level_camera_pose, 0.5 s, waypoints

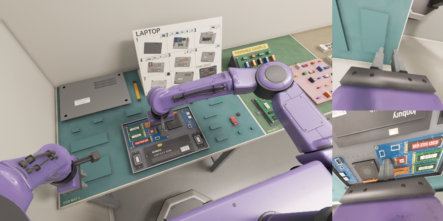R -9 685 352, -1 100 1, -94 0 -33, 0. L -270 638 122, -1 100 0, 32 0 -95, 25. Base. Camera 712, 2 84 54, 100 -2 0
R498671338499600501406500467000 L432659280499600500532500405025 B500500500

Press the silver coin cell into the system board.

R498671338500600500406500467000 L432660281500600500532500405025
